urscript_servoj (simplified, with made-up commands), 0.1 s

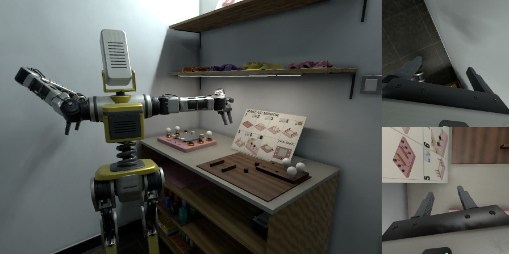R joints 87 106 -81 81 -108 108 121, 170 -691 182, -32 -18 -93, -50 87 0, 58. L joints 139 44 -144 122 -84 74 -48, 393 286 169, 12 32 -94, 94 -34 0, 110. Torso joints 386. Base. Camera -1125 61 493, 91 -34 -22, -35 -94 -1
right: servoj([1.5211, 1.8545, -1.4143, 1.4085, -1.8888, 1.8860, 2.1105])
right: rq_move(121)
left: servoj([2.4177, 0.7732, -2.5083, 2.1276, -1.4713, 1.2985, -0.8346])
left: rq_move(0)
set_torso([0.386])
set_base([0.000, 0.000, 0.0000])

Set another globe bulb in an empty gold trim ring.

right: servoj([1.4783, 1.9525, -1.4176, 1.3922, -1.9160, 1.8342, 2.0115])
set_base([0.000, 0.000, -0.0001])
